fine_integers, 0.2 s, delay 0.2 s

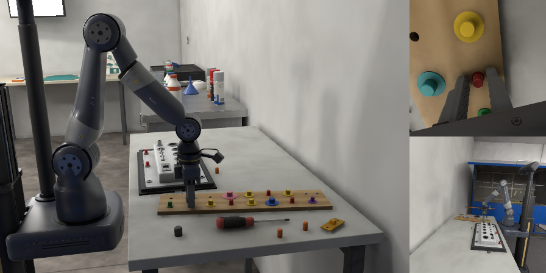R 377 -59 27, -1 1 -100, -2 -100 -1, 24. Base. Camera 237 -1196 531, 16 95 -26, 99 -17 -3
37684,-5883,2738,-31361,272,198,2444,0,0,0

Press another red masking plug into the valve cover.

37640,-5979,2703,-31341,271,73,44,14,19,-3
